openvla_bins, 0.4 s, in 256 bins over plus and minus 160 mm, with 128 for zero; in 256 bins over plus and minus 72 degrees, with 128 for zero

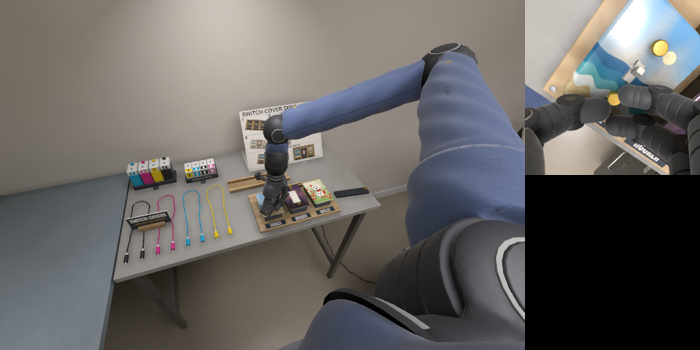R 44 136 892, 0 73 68, 60 -54 58, 0, tips 0 -13 158, 15 14 160, -15 4 156. Base. Head -32 43. Camera 1631, 0 -73 -69

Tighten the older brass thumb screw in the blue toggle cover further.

124 129 127 128 180 177 0 128 132 125 128 125 126 128 126 127 128 128 128 128 128
